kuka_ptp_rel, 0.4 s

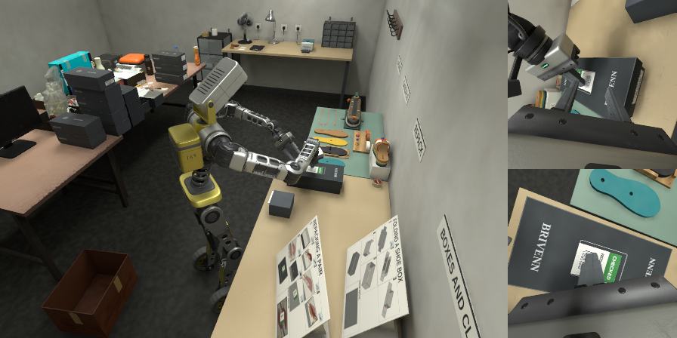R joints 67 28 -72 70 -110 65 -40, 600 -121 119, 30 28 -91, 94 -23 24, 0. L joints 72 29 -88 89 -94 31 -89, 523 -47 173, 29 -74 -61, -47 44 -76, 51. Torso joints 470. Base. Camera -328 -1241 1141, 36 72 -59, 89 -45 -1

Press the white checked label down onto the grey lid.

R: PTP_REL {A1 -1.06, A2 -0.12, A3 -0.54, A4 0.70, A5 -0.98, A6 -1.00, A7 1.05}
L: PTP_REL {A1 -0.02, A2 0.04, A3 0.04, A4 -0.07, A5 0.17, A6 0.03, A7 -0.20}
